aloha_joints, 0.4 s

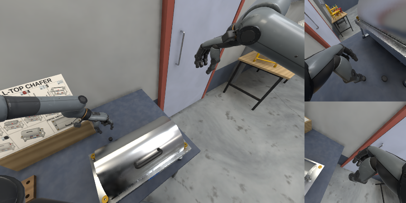R joints 68 71 -42 114 82 -75 30, 590 -148 528, 0 1 -100, 87 50 1, 36, tips 17 20 123, 26 73 124, 6 73 124, -15 73 121. L joints 63 83 -96 95 143 -34 -61, 482 330 147, -19 -12 -98, -62 78 2, 30, tips 17 -13 124, 26 -76 125, 6 -43 74, -13 -40 66. Torso joints 800. Base. Camera 131 9 777, 70 8 -71, 12 -99 0
[1.091, 1.441, -1.676, 1.654, 2.488, -0.588, -1.069, 0.31, 0.017, -0.013, 0.124, 0.026, -0.076, 0.125, 0.006, -0.043, 0.074, -0.013, -0.040, 0.066, 1.185, 1.236, -0.730, 1.998, 1.431, -1.309, 0.517, 0.37, 0.017, 0.020, 0.123, 0.026, 0.073, 0.124, 0.006, 0.073, 0.124, -0.015, 0.073, 0.121, 0.800, 0.000, 0.000, 0.000]

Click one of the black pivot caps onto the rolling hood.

[0.919, 1.312, -1.584, 1.442, 2.489, -0.517, -1.003, 0.27, 0.017, -0.018, 0.123, 0.026, -0.072, 0.124, 0.006, -0.044, 0.075, -0.013, -0.041, 0.066, 1.185, 1.236, -0.730, 1.998, 1.432, -1.309, 0.516, 0.37, 0.016, 0.020, 0.123, 0.026, 0.073, 0.124, 0.006, 0.073, 0.124, -0.015, 0.072, 0.121, 0.800, 0.000, 0.000, 0.000]
